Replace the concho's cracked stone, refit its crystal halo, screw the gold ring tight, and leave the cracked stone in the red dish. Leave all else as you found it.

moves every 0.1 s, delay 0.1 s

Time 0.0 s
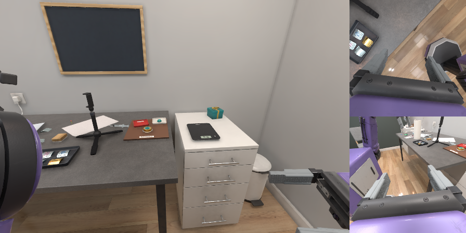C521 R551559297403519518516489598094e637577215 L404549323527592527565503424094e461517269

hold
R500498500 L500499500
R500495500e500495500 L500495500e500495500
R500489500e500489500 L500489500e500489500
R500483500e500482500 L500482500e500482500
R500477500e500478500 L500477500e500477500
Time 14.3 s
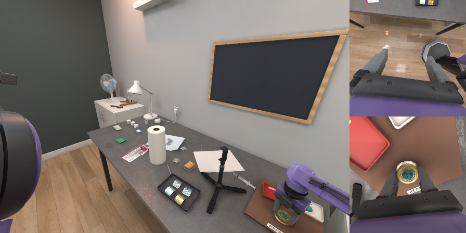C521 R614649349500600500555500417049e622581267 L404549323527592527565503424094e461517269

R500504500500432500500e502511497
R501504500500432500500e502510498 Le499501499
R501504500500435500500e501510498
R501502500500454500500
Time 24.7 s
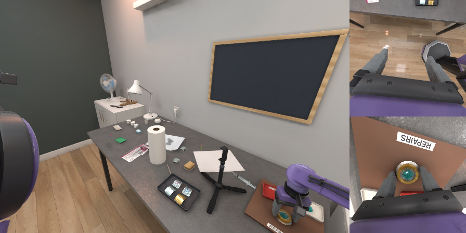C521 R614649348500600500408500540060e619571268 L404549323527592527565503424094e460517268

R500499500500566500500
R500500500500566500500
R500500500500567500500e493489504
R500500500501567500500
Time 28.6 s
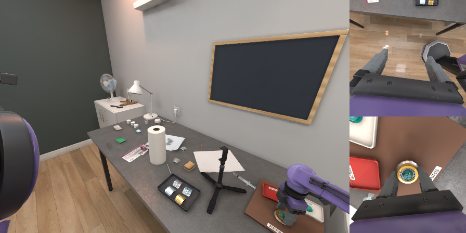C521 R614649349500600500491500400050e622578267 L404549323527592527565503424094e461517268

R501504500500432500500e502511498
R501504500500432500500e502510498
R501504500500431500500e502510498
R501504500500431500500e500510497
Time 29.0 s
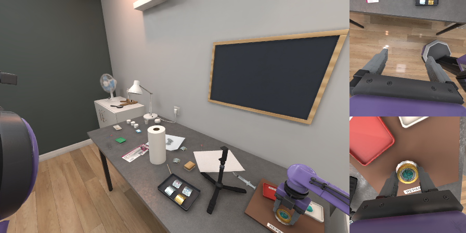C521 R615649349500600500567500426050e622581266 L404549323527592527565503424094e461517268

R501504500500432500500e501510497
R501504500500436500500e501509497
R501502500500455500500
R500500500500476500500
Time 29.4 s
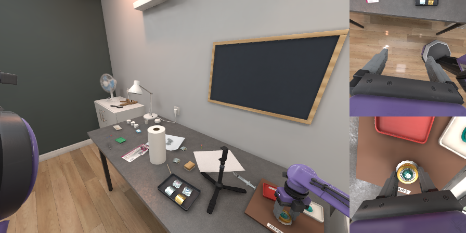C521 R615649349500600500600500495050e622584266 L404549323527592527565503424094e461517268

hold
hold
hold
R500499500500503500510
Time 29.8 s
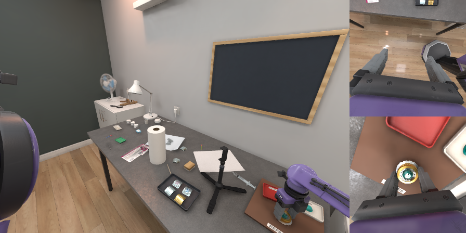C521 R614649348500600500600500508050e622585265 L404549323527592527565503424094e460517268

R500499500500510500500
R500499500500529500500
R500500500500548500500
R500500500500562500500e500495500
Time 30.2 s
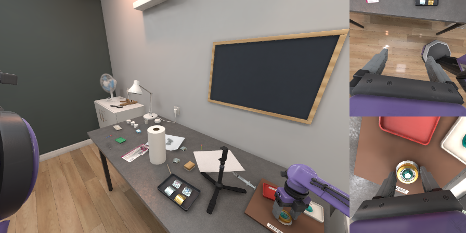C521 R614649348500600500599500488060e622584265 L404549323527592527565503424094e460517268

R500500500500566500500
R500500500500568500500
R500500500500568500500
R500499500500568500500e499493501
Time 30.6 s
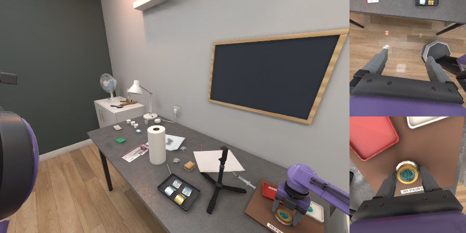C521 R614649348500600500560500420060e622582266 L404549323527592527565503424094e460517268

R500500500500568500500
R500500500500568500500
R500500500500568500500
R500500500500568500500e498492501
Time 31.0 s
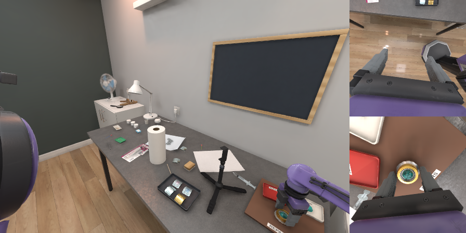C521 R614649349500600500482500402060e621578266 L404549323527592527565503424094e460517268

R500500500500568500500
R500500500500567500500
R500499500500567500500
R500500500500568501500e497491502
